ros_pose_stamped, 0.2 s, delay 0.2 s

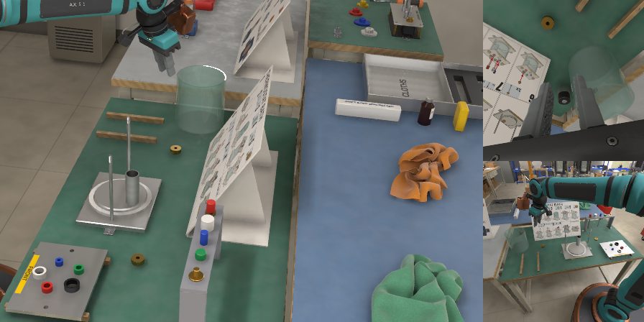R 621 258 1010, 26 14 -95, -49 87 -1, 24. Camera 334 -1427 1841, 24 80 -54, 97 -24 7
pose: {position: {x: 0.6205, y: 0.2579, z: 1.0096}, orientation: {x: -0.253, y: 0.956, z: 0.035, w: 0.147}}
gripper: {position: 0.0243}

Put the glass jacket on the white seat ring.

pose: {position: {x: 0.6651, y: 0.3580, z: 0.9971}, orientation: {x: -0.265, y: 0.950, z: 0.043, w: 0.160}}
